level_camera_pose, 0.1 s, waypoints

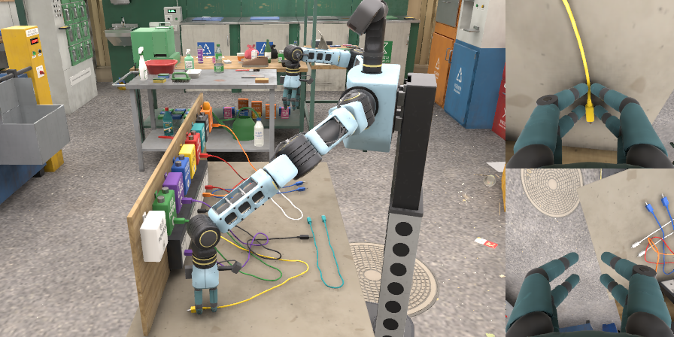R 160 541 1910, -2 100 1, -32 0 -95, 30, tips 18 -23 131, 19 24 131, -19 23 131, -19 -24 131. L -129 792 927, -2 100 0, 11 0 -99, 2, tips 19 8 131, 19 -10 131, -19 -13 131, -19 14 131. Base. Camera 1657, -1 40 92, 100 1 0
R540635727498600501468500405030t500500500i500500500m500500500r500500500 L468698482498600500511500401002t500500500i500500500m500500500r500500500 B500500500

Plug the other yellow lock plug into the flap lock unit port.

L468698482498600500511500401000t500492500i500507500m500499500r500501500
